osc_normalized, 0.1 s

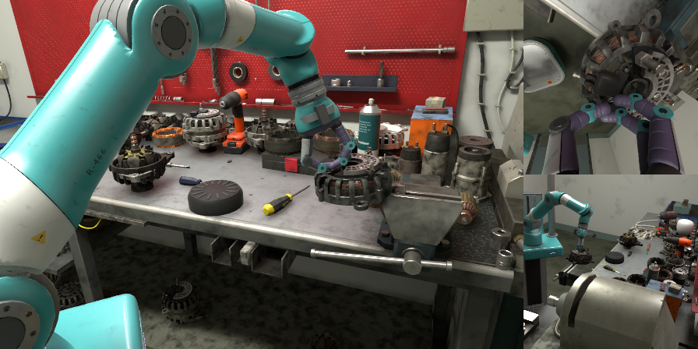R 527 183 177, 26 -26 -93, 94 -14 31, 0, tips 0 -7 108, 10 9 110, -10 -7 106. Camera 203 -319 409, 33 87 -37, 93 -37 -5

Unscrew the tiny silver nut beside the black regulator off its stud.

[-0.003, -0.001, 0.003, 0.000, 0.000, -0.001, 1.00, 0.000, -0.049, 0.031, 0.000, 0.045, 0.026, 0.000, 0.022, 0.019]
